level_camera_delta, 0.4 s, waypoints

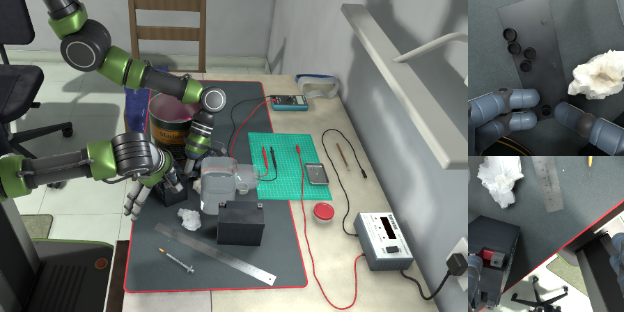R -145 766 677, -12 98 14, -59 4 -81, 126, tips 0 -76 145, 12 74 147, -12 74 146. L -45 857 854, 0 100 0, -48 0 -88, 14, tips 0 16 129, 12 -15 131, -12 -15 131. Base. Camera 862, 5 67 74, 100 -7 0

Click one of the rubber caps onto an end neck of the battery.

R499502503499500500500t500501501i500499500m500500500 L500500499500500500501t500500500i500500500m500499500 B501500499
